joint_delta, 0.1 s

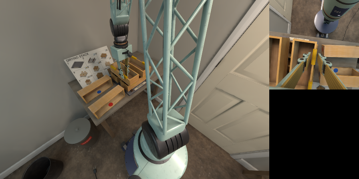R joints 21 16 130 0 34 -20, 516 -185 199, 0 0 -100, 1 100 0, 32. Torso joints 64. Base. Camera 36 156 690, 47 -45 -76, -69 -72 0

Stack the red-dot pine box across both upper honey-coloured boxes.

R500500500500500500501 B500500500
